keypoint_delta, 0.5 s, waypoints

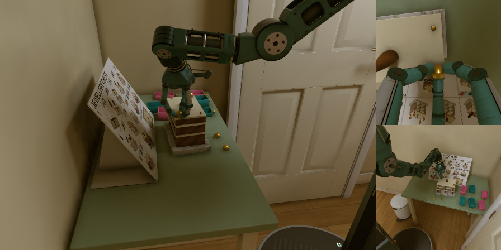R -30 381 759, 0 100 0, -38 0 -92, 17, tips 0 -17 152, 15 8 152, -14 8 152. Base. Camera 1331, 0 49 87, 100 1 0

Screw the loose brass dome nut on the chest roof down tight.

R499496501458501502541500500t500496500i503501499m497502499 B500500500
